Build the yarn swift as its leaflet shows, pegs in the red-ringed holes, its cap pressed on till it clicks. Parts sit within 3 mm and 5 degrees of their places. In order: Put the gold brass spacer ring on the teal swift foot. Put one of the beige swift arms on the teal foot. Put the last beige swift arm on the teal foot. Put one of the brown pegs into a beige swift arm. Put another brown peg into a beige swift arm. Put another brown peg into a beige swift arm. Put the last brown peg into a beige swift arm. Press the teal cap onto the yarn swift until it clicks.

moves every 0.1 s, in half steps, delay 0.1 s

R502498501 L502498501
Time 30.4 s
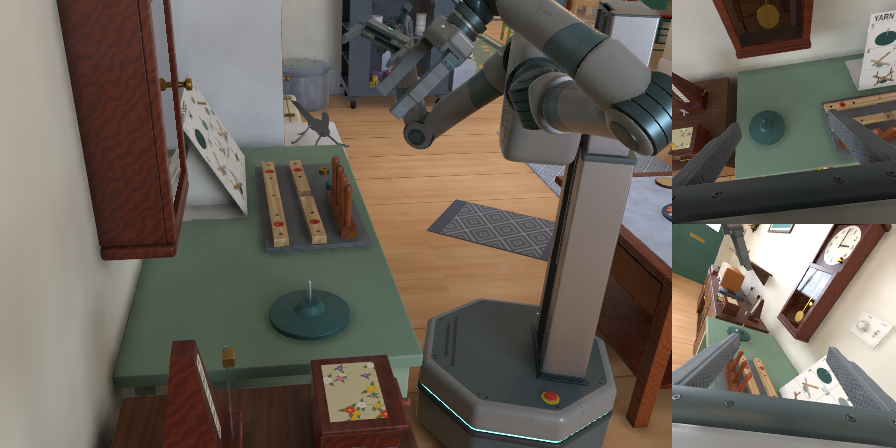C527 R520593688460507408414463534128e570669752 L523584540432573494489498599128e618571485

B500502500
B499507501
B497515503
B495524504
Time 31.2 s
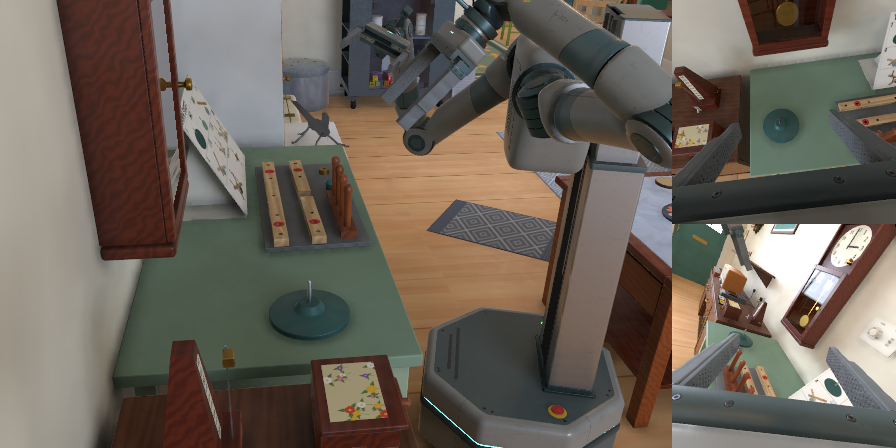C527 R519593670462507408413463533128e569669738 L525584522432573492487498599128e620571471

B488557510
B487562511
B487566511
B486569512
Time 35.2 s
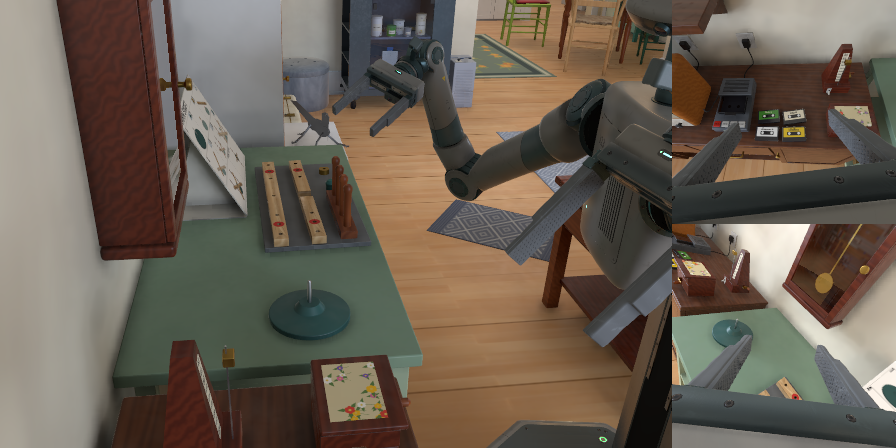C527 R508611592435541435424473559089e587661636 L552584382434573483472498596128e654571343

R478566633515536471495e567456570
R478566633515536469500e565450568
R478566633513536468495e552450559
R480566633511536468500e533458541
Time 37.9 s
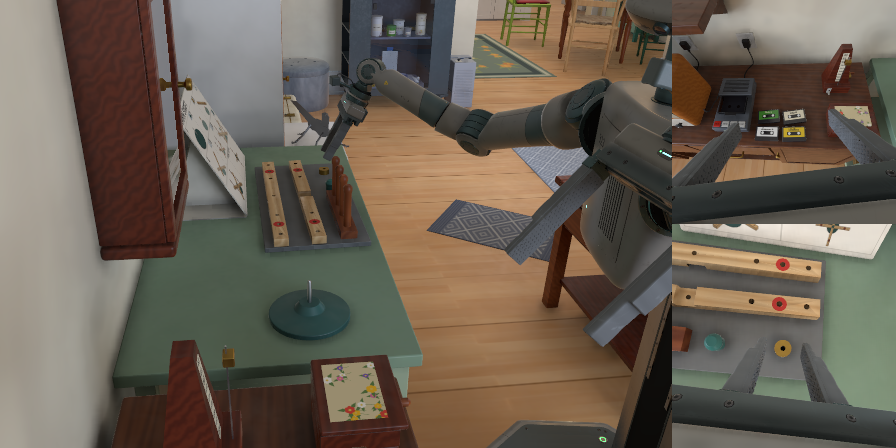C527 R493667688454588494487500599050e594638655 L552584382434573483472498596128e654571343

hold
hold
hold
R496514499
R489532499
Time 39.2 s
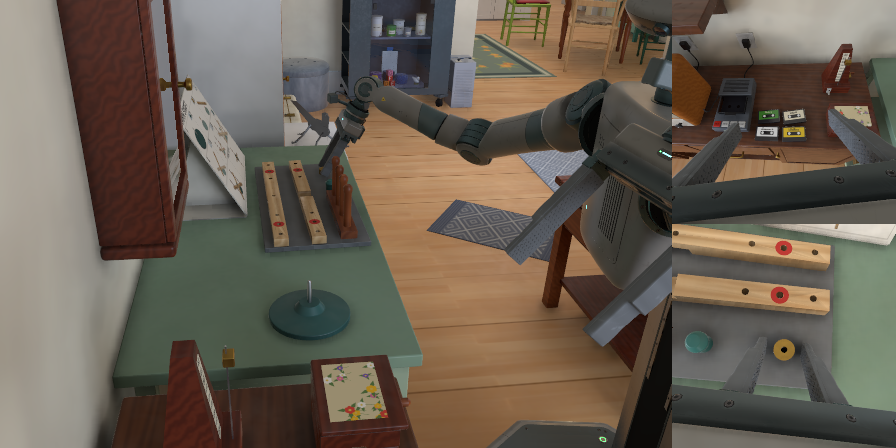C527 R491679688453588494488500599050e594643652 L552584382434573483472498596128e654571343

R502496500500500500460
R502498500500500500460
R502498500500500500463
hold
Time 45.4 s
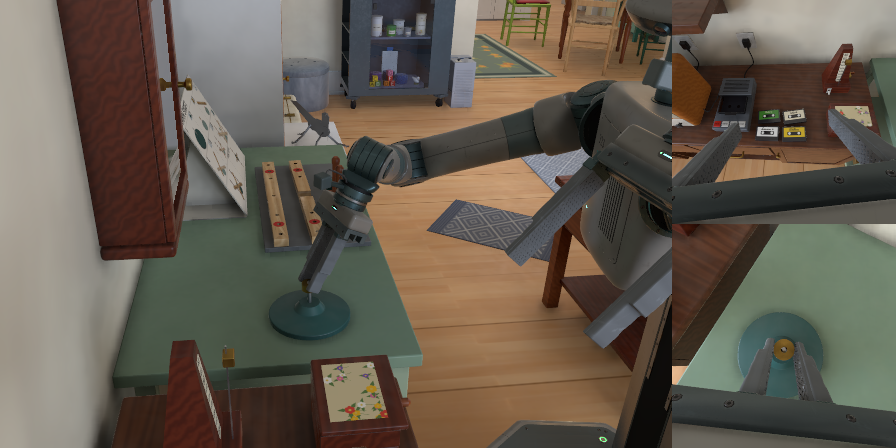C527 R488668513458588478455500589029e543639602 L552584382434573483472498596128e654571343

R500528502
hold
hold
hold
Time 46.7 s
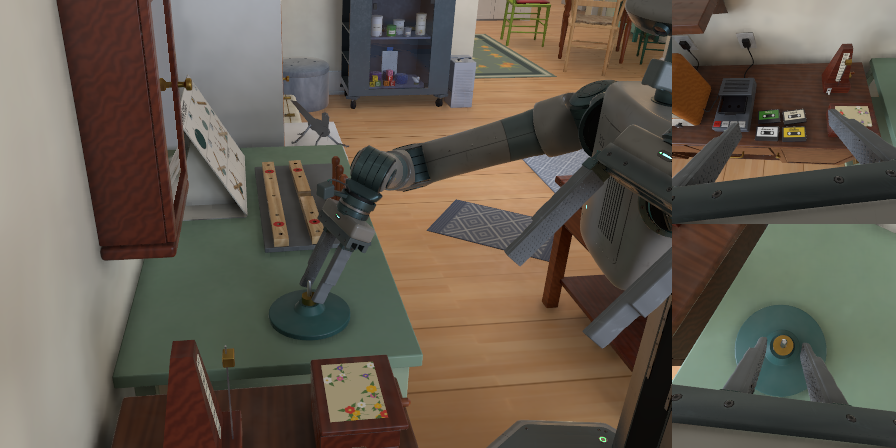C527 R490669515457588481461500592050e544641603 L552584382434573483472498596128e654571343

R531436556501542498500e480436519
R525444566501544498500e479416532
R517454576503546495500e484406541
R510462582503548495500e489404544
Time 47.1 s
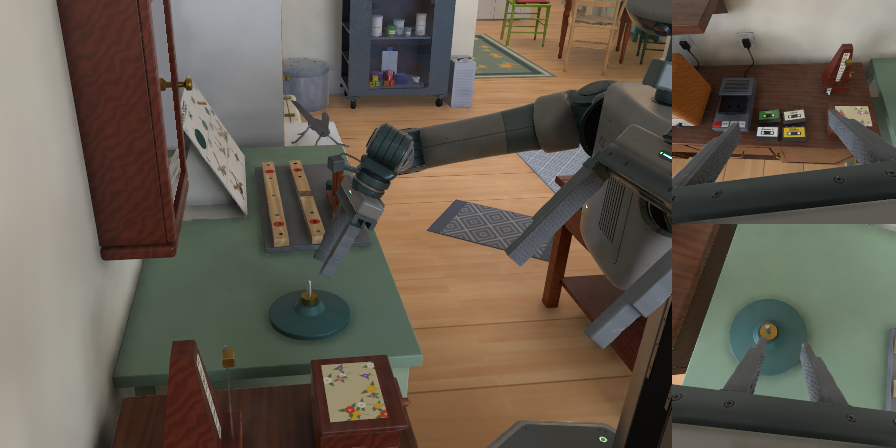C527 R495660525454589493485500599050e541629608 L552584382434573483472498596128e654571343

R504468590503548495500e496404549
R501476595502548493500e503406553
R497482602502548493500e512414557
R494486605500548494500e518416555
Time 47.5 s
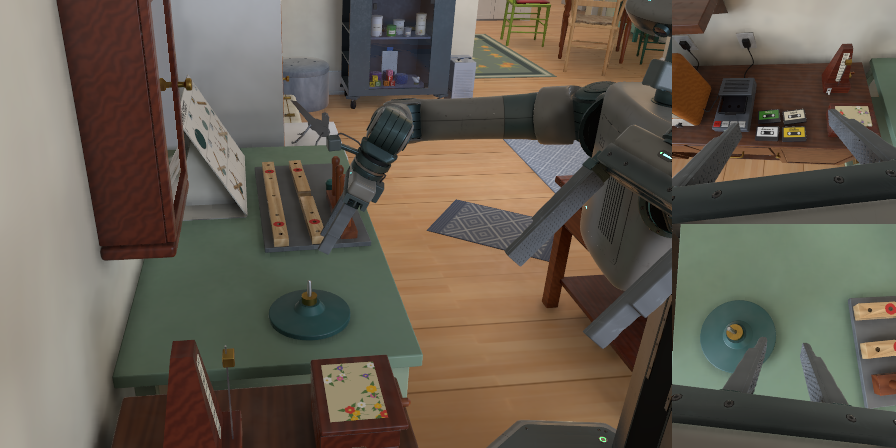C527 R495656538457590506509498600050e540617614 L552584382434573483472498596128e654571343

R491492610500548494500e525422558
R487496613500548494500e528440555
R484498617500548494500e532464552
R483500620500548494500e533486549
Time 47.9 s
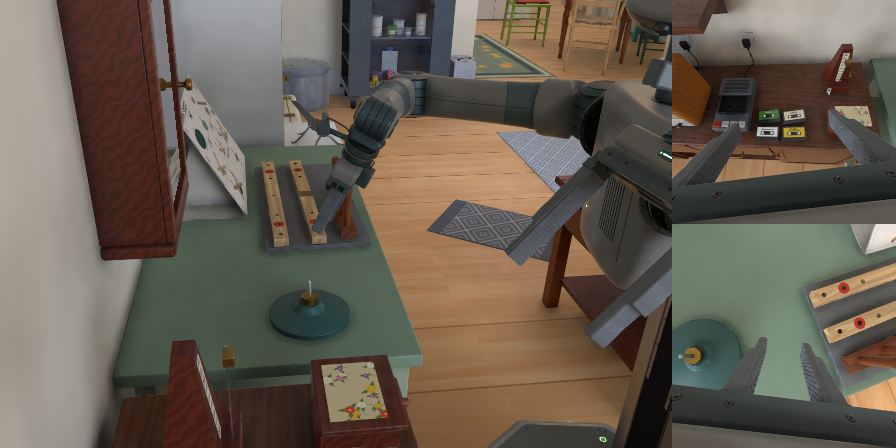C527 R493655556463591517536497593050e544603624 L552584382434573483472498596128e654571343

R483504622499548494500e535496547
R482506624499548494500
R482506624499546494500
R482508624499546494500
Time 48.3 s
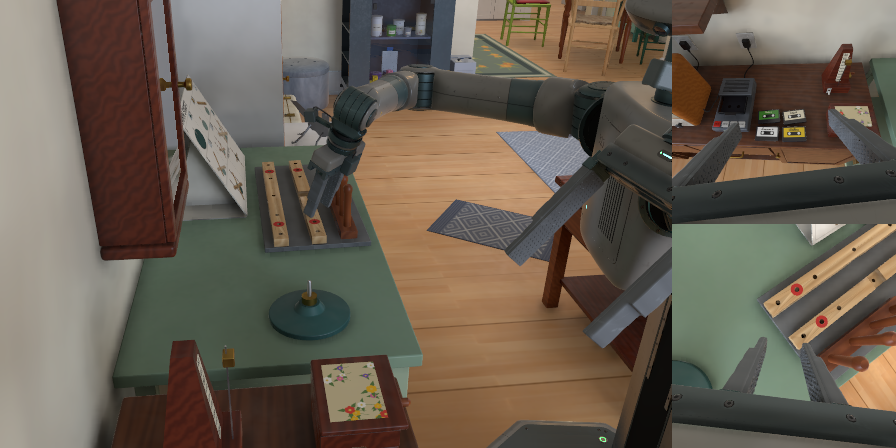C527 R490655577473593525561496579050e550602632 L551584382434573483472498596128e654571343

R483508622499546494500
R483508622499548496500
R485510619499548496500
R485512619499548496500
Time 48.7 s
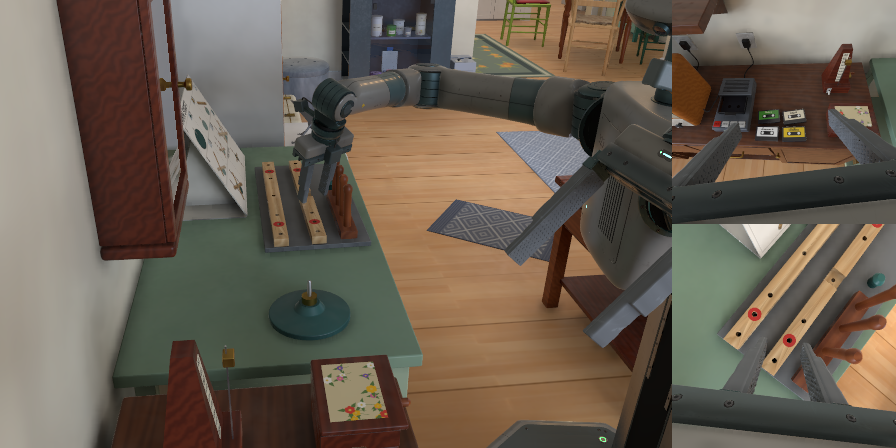C527 R486657597484594530580495560050e555602638 L552584382434573483472498596128e654571343

R487514619497548497500
R488516616498548499503
R490524614498546499500
R492532605500542500500e511504510
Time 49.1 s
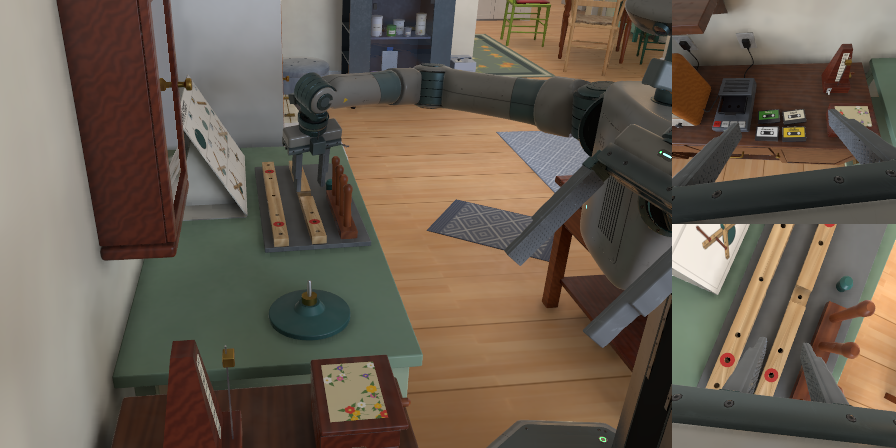C527 R484660617495595531593493536053e559603641 L552584382434573483472498596128e654571343

R493536584500532500500
R494532559500522500500
R496522534
hold
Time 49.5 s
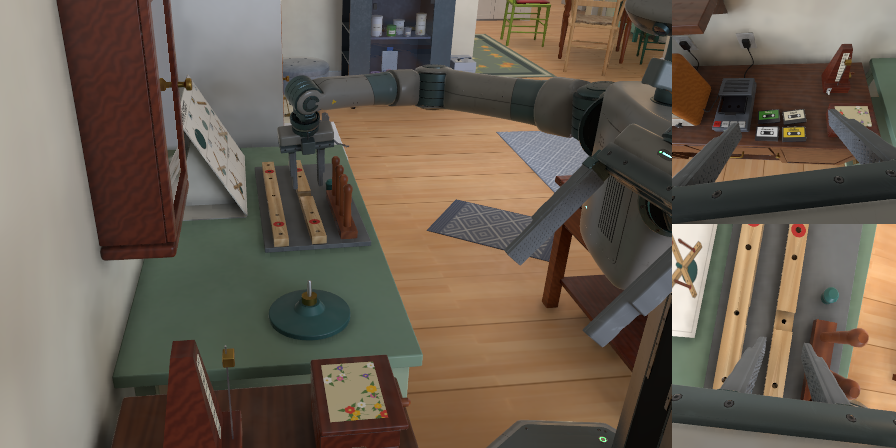C527 R483666630501595531598493518053e560604642 L552584382434573483472498596128e654571343

hold
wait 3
R502498500
R501498498
hold
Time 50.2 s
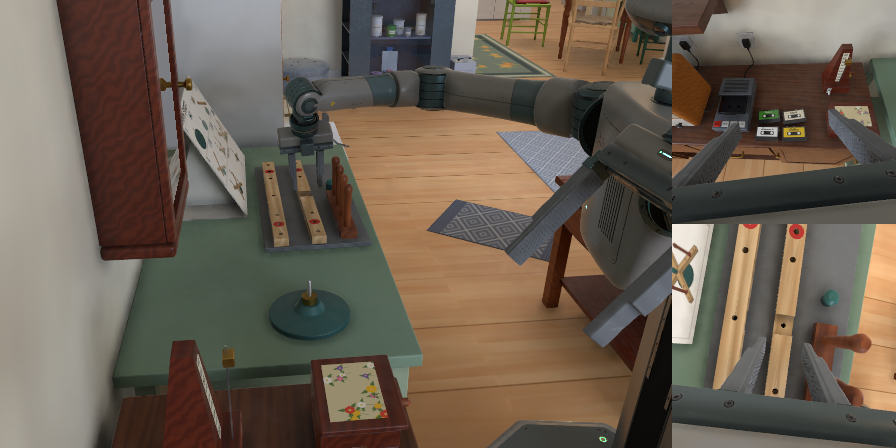C527 R482667631501595531598493517053e560605642 L552584382434573483472498596128e654571343

hold
hold
hold
R502516500
R502534500500498502500
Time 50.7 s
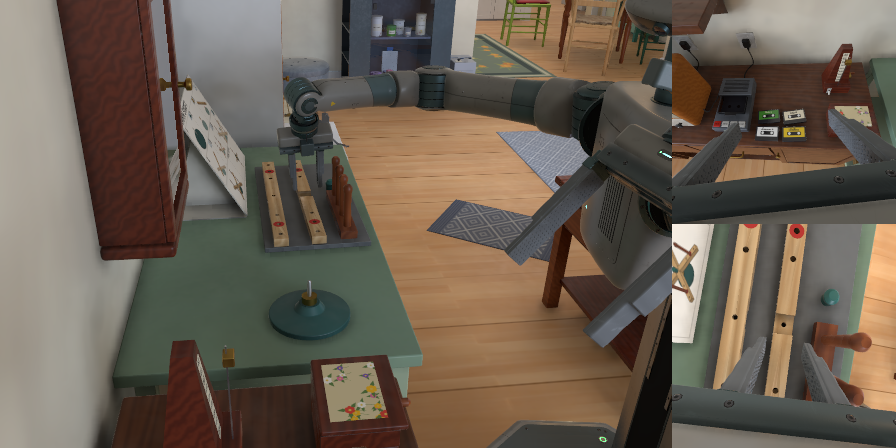C527 R482667631501595531598493517053e560605642 L552584382434573483472498596128e654571343

R502550500
R502556501
R502550501500500500500
R502540501
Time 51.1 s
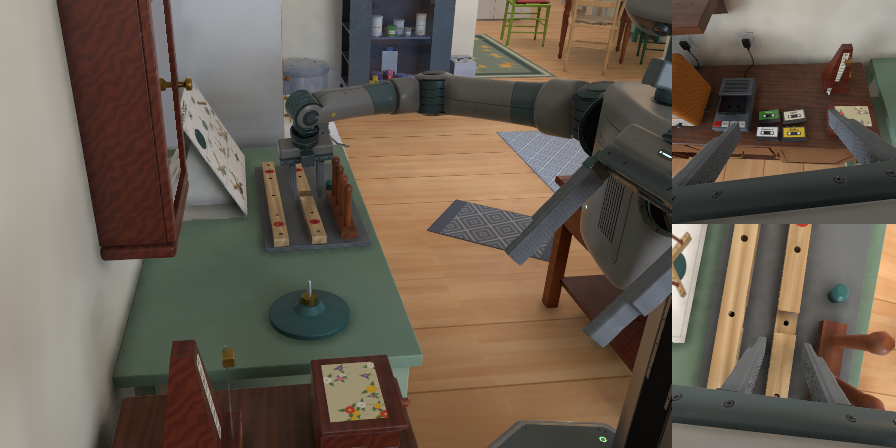C527 R482675631500595531598494518053e561608642 L552584382434573483472498596128e654571343

R502524500
hold
hold
hold
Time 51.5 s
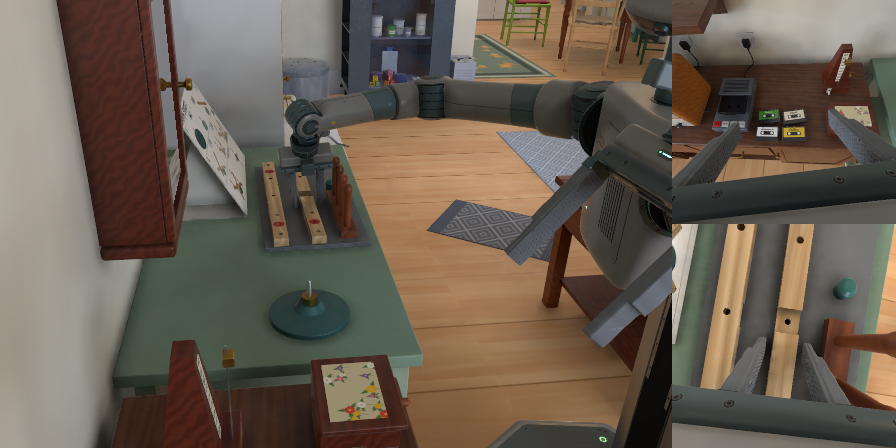C527 R482679631501595531598493518053e561610642 L552584382434573483472498596128e654571343

R502498500500500500460
R502498500500500500460
R502498500500500500466
hold
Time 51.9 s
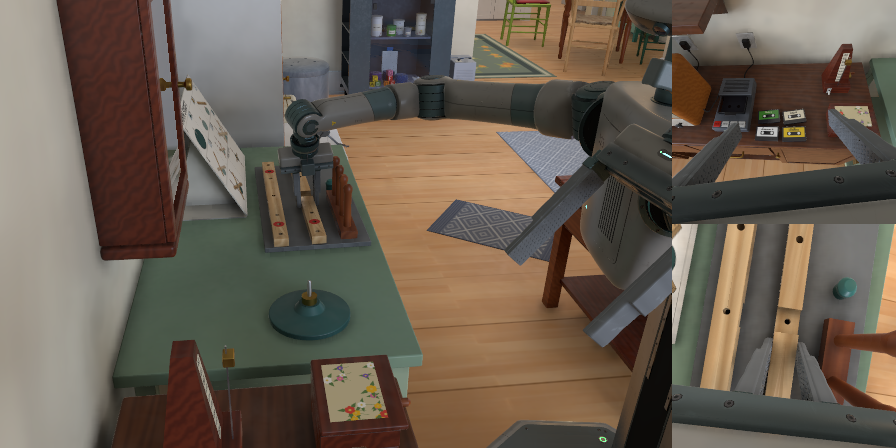C527 R482679631501595531598493518034e561610642 L552584382434573483472498596128e654571343

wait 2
R501480498
R502460491500498500500
R506438467500492500500
R511428437500486502500
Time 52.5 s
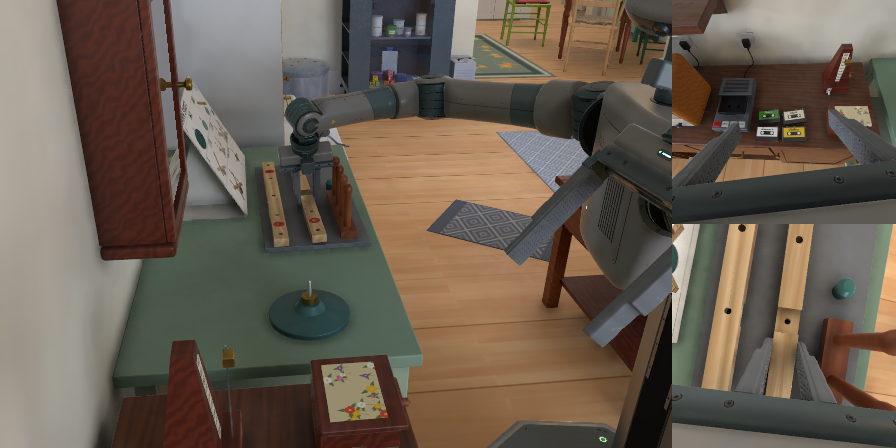C527 R482677631501595531598493518034e560610642 L551584382434573483472498596128e654571343

R517432405500480502500
R519440382500476502500
R520452369500472500500e471472474
R521460363500472500500e465464468
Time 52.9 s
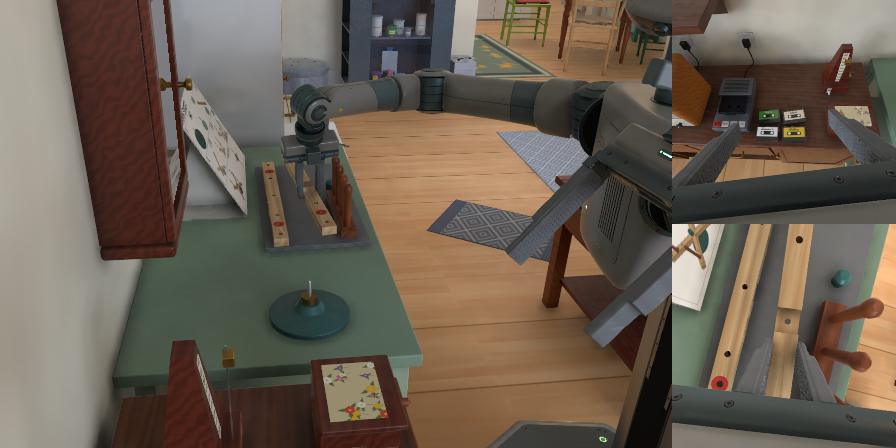C527 R485665614496595531595494530034e557605640 L552584382434573483472498596128e654571343

R523464362498472500500e462452464
R524466360498472500500e458452457
R524468360498470500500e454458450
R524470360498470500500e452450440
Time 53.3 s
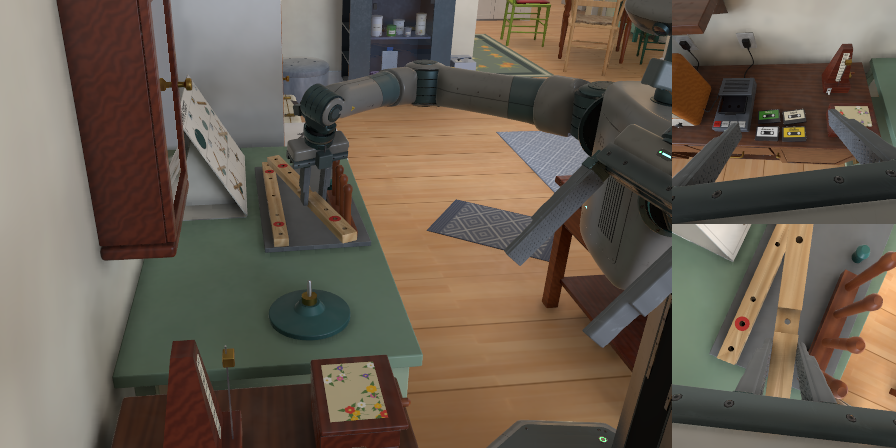C527 R488660594491595530590495543034e553599635 L551584382434573483472498596128e654571343

R524472360499470502500e450458434
R524472360499472502500e451462430
R524472360499472502500
R524474360498472500500e449470414
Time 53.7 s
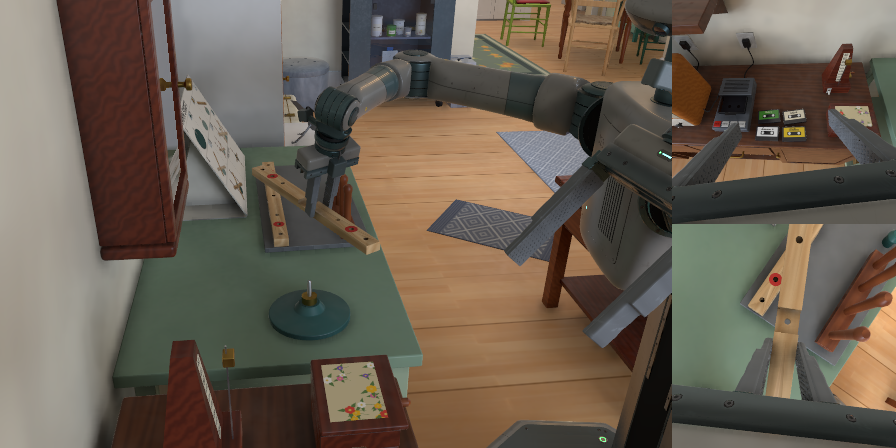C527 R491655570485595528581496558034e545592625 L551584382434573483472498596128e654571343

R522474358498470500500e452458407
R524476358499470502500e455458404
R526484359499472502500e459470403
R526490359499472502500
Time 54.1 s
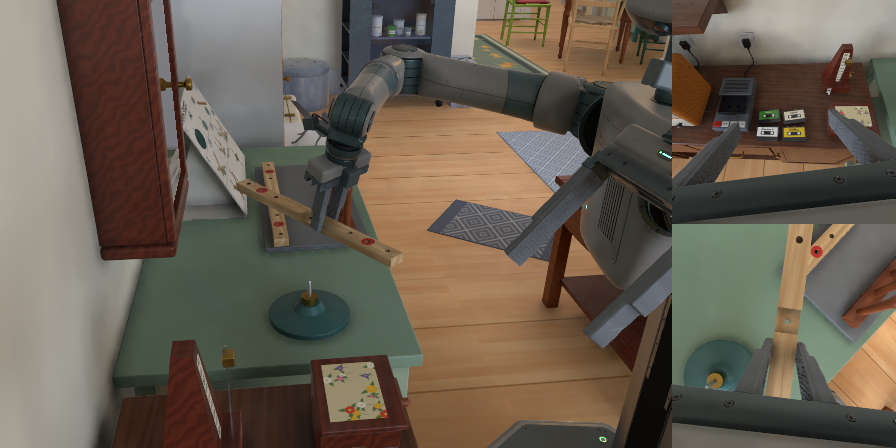C527 R495651543480595524569497573034e535585606 L552584382434573483472498596128e654571343

R523502364498474500500
R521512373498476500500
R518522400498482500500
R513526431
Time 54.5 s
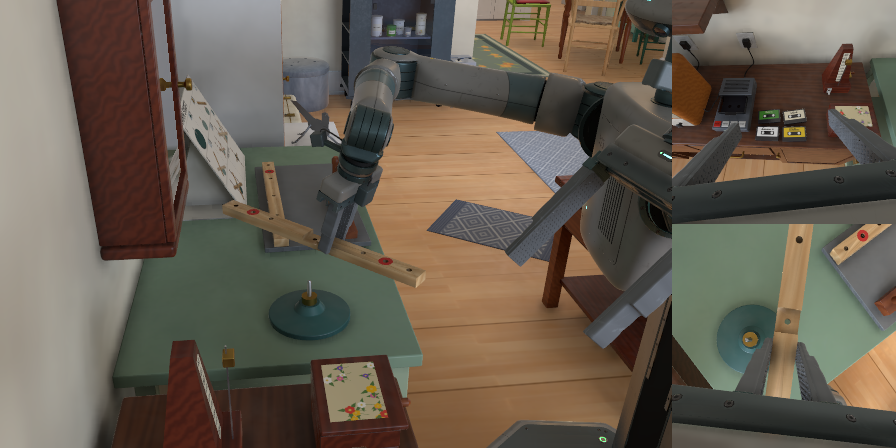C527 R499652521476595520557497582034e529585589 L551584382434573483472498596128e654571343

R508520465
R505510486
R503500497500498502500
R502496501
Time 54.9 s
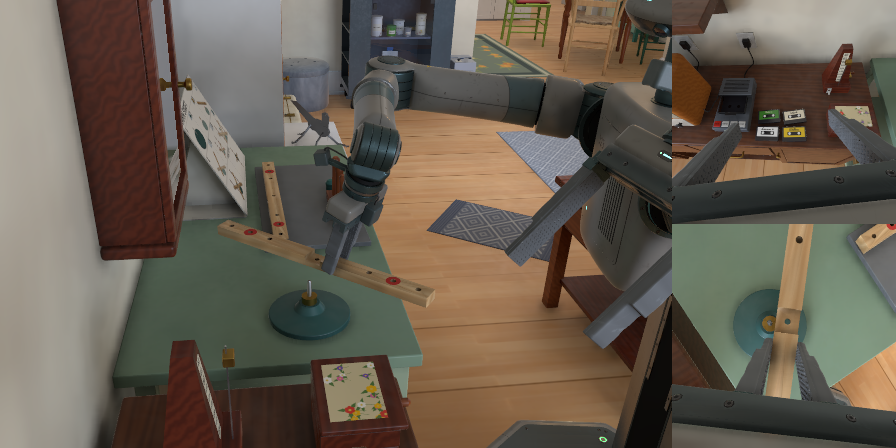C527 R500656514476595518555498584034e528587586 L551584382434573483472498596128e654571343

hold
hold
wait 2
R501496504
hold
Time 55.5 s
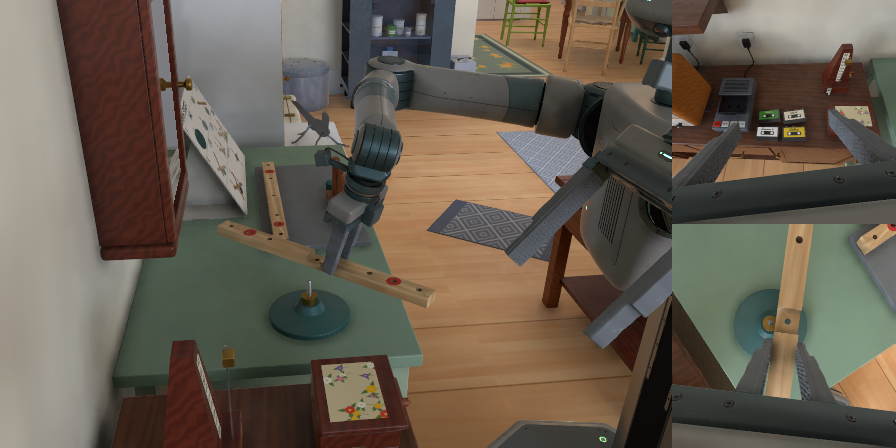C527 R500656514475595519554498584034e528587585 L552584382434573483472498596128e654571343

hold
R503496503
hold
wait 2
R492504485
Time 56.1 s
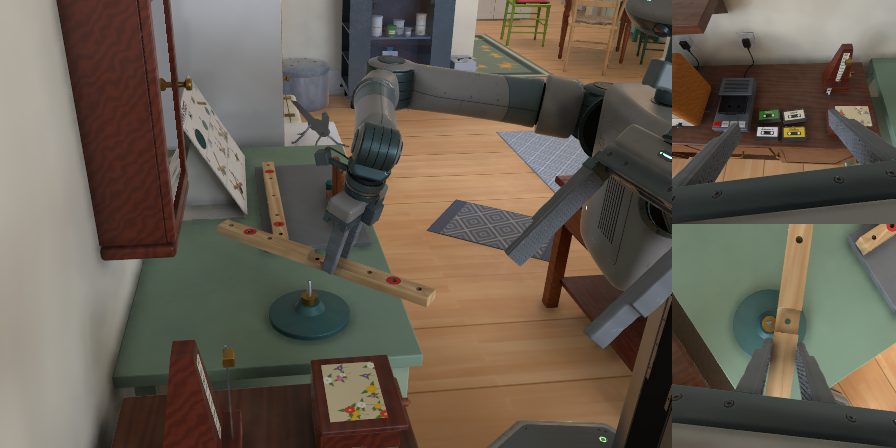C527 R500655514475595519554498584034e528587586 L552584382434573483472498596128e654571343

R482512471498500500500
R481520466
R482526471499502502500
R492526484
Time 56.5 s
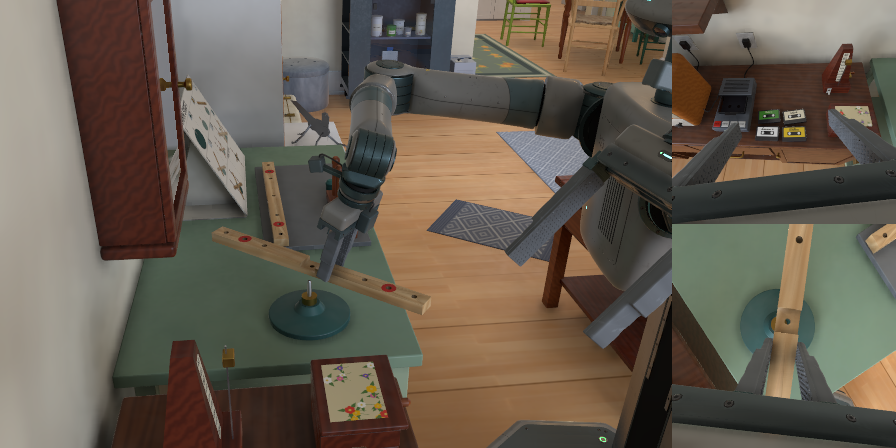C527 R497658510476595518554498584034e527588582 L551584382434573483472498596128e654571343

R497528495
R502530500
R502538501
R502542501
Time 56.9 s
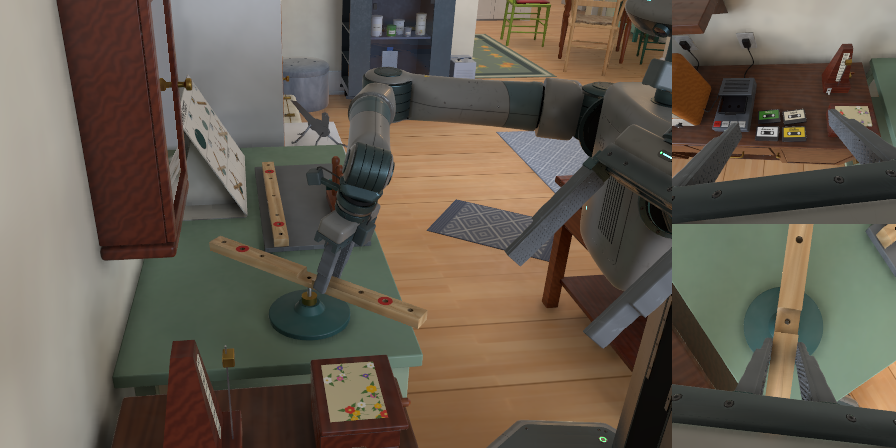C527 R496663508475595518555499584034e527592580 L552584382434573483472498596128e654571343

R502540501
R500526502500500500500
hold
R502502501
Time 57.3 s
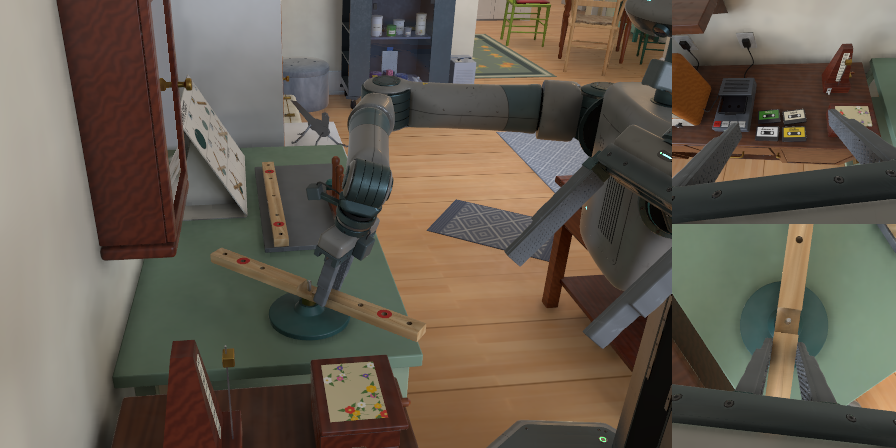C527 R496670508475595518555499584034e527596580 L551584382434573483472498596128e654571343

hold
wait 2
R502500501500500500518
hold
hold
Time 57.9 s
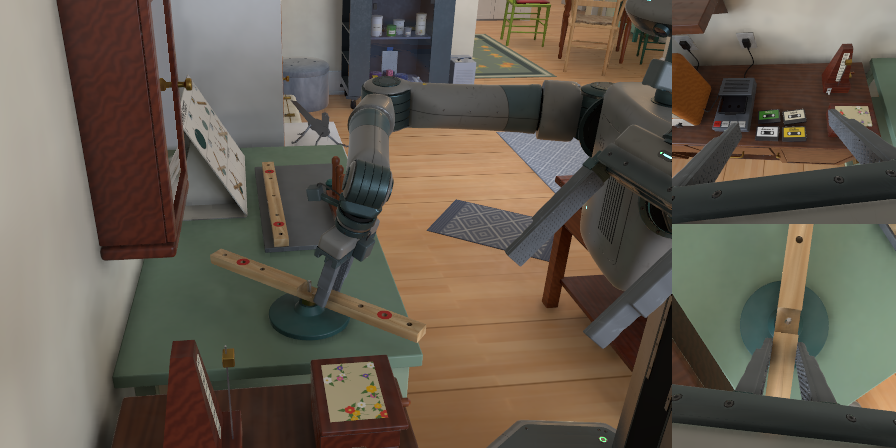C527 R496670508475595518555499584047e527597580 L552584382434573483472498596128e654571343

hold
R501494504
R497478511500502500500
R491458523500506500500
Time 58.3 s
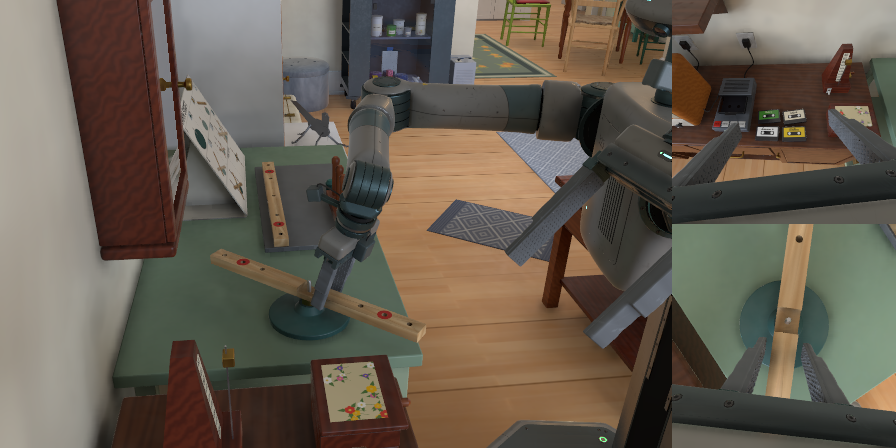C527 R496669509475595518555499584052e527596580 L552584382434573483472498596128e654571343

R483438546500514502500
R475428570500520502500
R467430597501524504500
R465440614503526503500e521458575
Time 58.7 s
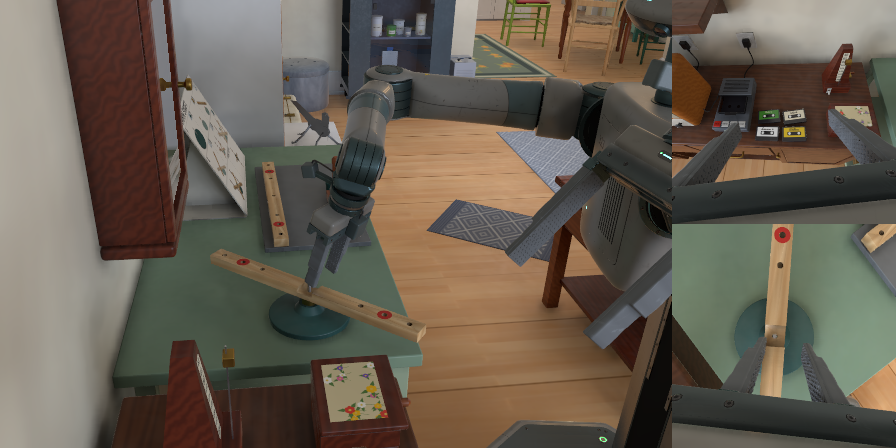C527 R493660516476595520561499579052e528592584 L552584382434573483472498596128e654571343

R466454624503526505500
R467464630505526505500
R466472633505526505500
R466480634505526505500
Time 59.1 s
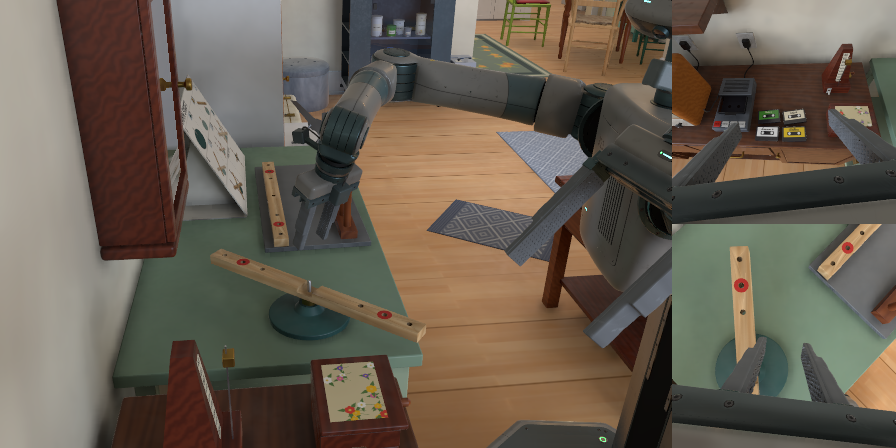C527 R487653537477594525572499569052e531586598 L552584382434573483472498596128e654571343

R464484635505526505500
R466490634505526505500
R466492634505526503500
R466496634505526503500
